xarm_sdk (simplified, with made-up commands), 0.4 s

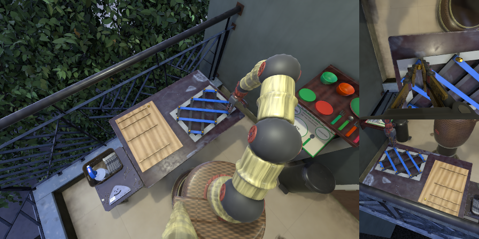R 627 -123 696, 0 1 -100, -65 76 0, 14. Base. Camera 41 195 1683, 42 4 -90, 10 -99 0
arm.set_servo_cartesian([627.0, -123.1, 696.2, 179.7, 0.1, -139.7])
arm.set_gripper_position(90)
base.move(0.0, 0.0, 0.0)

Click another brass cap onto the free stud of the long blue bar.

arm.set_servo_cartesian([627.0, -122.6, 687.9, 180.0, 0.0, -139.7])
arm.set_gripper_position(0)
base.move(0.1, -0.1, 0.0)
